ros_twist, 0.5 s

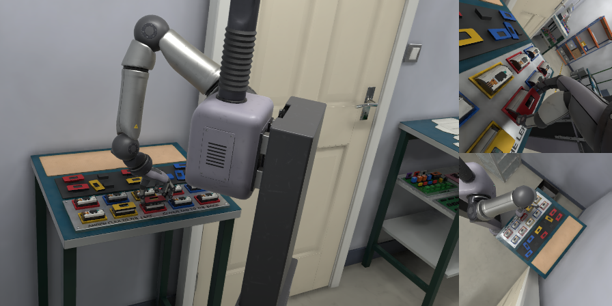R 261 -128 895, -1 0 -100, -70 -72 0, 55, tips 13 5 104, 20 73 105, 5 73 105, -9 35 47. Base. Camera -201 1023 1626, 21 -89 -41, -95 -28 13

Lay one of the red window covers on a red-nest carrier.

twist: {linear: {x: 0.003, y: 0.000, z: -0.015}, angular: {x: 0.00, y: 0.00, z: 0.02}}
gripper: {position: 0.040}
thumb: {thumb_x: 0.000, thumb_y: 0.000, thumb_z: 0.000}
index: {index_x: 0.000, index_y: 0.000, index_z: 0.000}
middle: {middle_x: 0.000, middle_y: 0.000, middle_z: 0.000}
ring: {ring_x: 0.000, ring_y: 0.000, ring_z: 0.000}
cmd_vel: {linear: {x: 0.000, y: 0.000}, angular: {z: 0.000}}
